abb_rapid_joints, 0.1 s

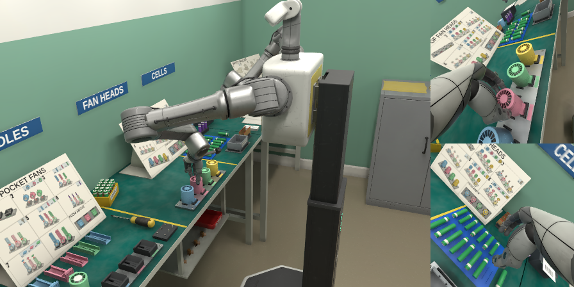R joints 75 92 -119 107 30 -7 68, 572 -499 168, 1 0 -100, 96 26 1, 56, tips 13 15 134, 25 87 136, 7 87 136, -11 43 71. L joints 72 44 -99 122 -154 50 -105, 434 37 74, -1 -1 -100, -72 70 0, 45, tips 13 -20 134, 26 -81 135, 7 -81 135, -11 -47 60. Torso joints 821. Base. Camera -234 1318 863, 37 -84 -40, -92 -39 -4
T_ROB_R: MoveAbsJ [75.2,92.3,-119.5,106.6,30.4,-7.1,68.0], vmax, fine, tool0;
T_ROB_R: g_MoveTo 56.1;
T_ROB_R: Set_thumb [12.7,14.5,134.0];
T_ROB_R: Set_index [25.5,86.6,135.9];
T_ROB_R: Set_middle [7.0,87.0,135.6];
T_ROB_R: Set_ring [-10.7,43.2,71.1];
T_ROB_L: MoveAbsJ [71.8,43.8,-98.8,121.5,-154.3,49.9,-104.9], vmax, fine, tool0;
T_ROB_L: g_MoveTo 45.0;
T_ROB_L: Set_thumb [13.5,-19.6,133.9];
T_ROB_L: Set_index [25.6,-80.9,135.0];
T_ROB_L: Set_middle [6.8,-80.7,134.5];
T_ROB_L: Set_ring [-10.7,-46.7,60.4];
Set_torso [821.3];
Set_base [0.0,0.0,0.0];

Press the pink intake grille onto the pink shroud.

T_ROB_R: MoveAbsJ [75.7,92.1,-120.0,106.4,30.8,-7.0,67.9], vmax, fine, tool0;
T_ROB_R: g_MoveTo 56.3;
T_ROB_R: Set_thumb [12.9,14.1,134.1];
T_ROB_R: Set_index [25.5,86.5,135.9];
T_ROB_R: Set_middle [6.9,86.5,135.5];
T_ROB_R: Set_ring [-10.8,43.6,70.6];
T_ROB_L: MoveAbsJ [70.6,43.2,-99.2,120.3,-155.4,49.4,-105.0], vmax, fine, tool0;
T_ROB_L: g_MoveTo 29.9;
T_ROB_L: Set_thumb [18.5,-62.6,118.9];
T_ROB_L: Set_index [23.5,-59.1,130.1];
T_ROB_L: Set_middle [5.8,-59.7,127.6];
T_ROB_L: Set_ring [-10.6,-46.7,60.4];
Set_torso [820.3];
